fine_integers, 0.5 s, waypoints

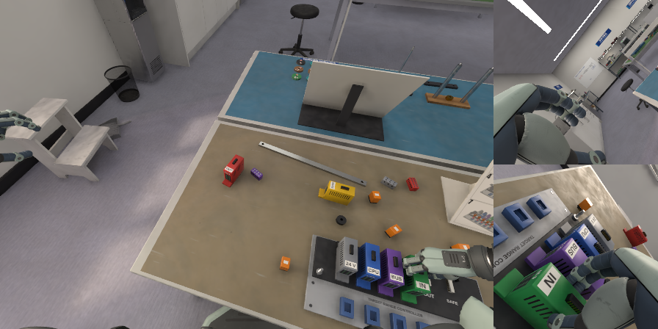R 243 -421 903, 1 0 -100, 29 96 1, 32, tips 12 15 104, 20 60 105, 5 59 106, -9 37 47. L 424 421 1182, 61 -23 -76, -71 26 -65, 40, tips 13 -13 104, 20 -65 106, 6 -66 105, -8 -34 55. Base. Head 0 53. Camera 126 0 1493, 61 0 -80, 0 -100 0
24324,-42131,90333,4664,30975,85,3186,1170,1506,10434,1961,5969,10548,521,5934,10552,-856,3652,4715,42356,42140,118208,-15061,21521,-7985,4012,1257,-1281,10429,2035,-6526,10562,581,-6581,10545,-846,-3386,5546,0,0,0,-21,9179

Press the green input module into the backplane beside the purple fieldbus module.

26224,-39781,93464,4664,30982,71,4321,1283,1197,10505,1969,6573,10554,524,6749,10559,-854,3429,5347,42385,42103,118185,-15065,21523,-7981,4056,1241,-1278,10425,2032,-6533,10560,578,-6587,10541,-848,-3413,5467,-4,-12,0,-25,9172
